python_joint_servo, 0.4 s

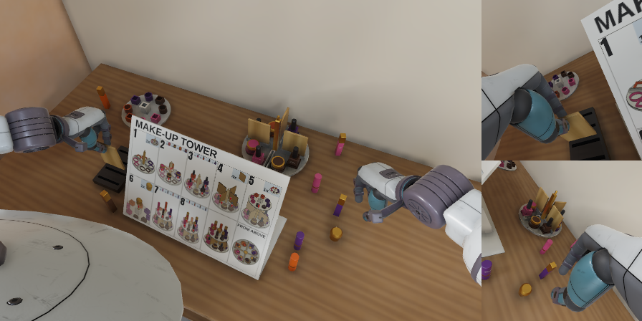R joints 128 69 -117 122 71 -41 27, 636 -245 169, -1 1 -100, 82 57 0, 14, tips 22 34 153, 23 82 155, 9 54 93. L joints 120 94 -114 132 38 -53 68, 559 448 146, 11 0 -99, -98 -18 -11, 0, tips 21 -48 152, 25 -69 154, 9 -53 85. Torso joints 470. Base. Camera 134 -163 923, 54 25 -80, 40 -91 -1
right.servo_j([2.228, 1.196, -2.045, 2.124, 1.233, -0.707, 0.471])
right.gripper.move(0.014)
right.move_thumb(0.022, 0.034, 0.153)
right.move_index(0.023, 0.082, 0.155)
right.move_middle(0.009, 0.054, 0.093)
left.servo_j([2.092, 1.642, -1.981, 2.299, 0.659, -0.918, 1.181])
left.gripper.move(0.000)
left.move_thumb(0.021, -0.048, 0.152)
left.move_index(0.025, -0.069, 0.154)
left.move_middle(0.009, -0.053, 0.085)
torso.move(0.470)
base.move(0.000, 0.000, 0.000)

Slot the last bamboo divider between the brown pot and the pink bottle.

right.servo_j([2.229, 1.197, -2.045, 2.125, 1.232, -0.708, 0.472])
right.gripper.move(0.013)
left.servo_j([2.129, 1.483, -1.905, 2.175, 0.925, -0.837, 0.871])
left.gripper.move(0.001)
left.move_thumb(0.023, -0.061, 0.148)
left.move_index(0.027, -0.057, 0.150)
left.move_middle(0.009, -0.054, 0.080)
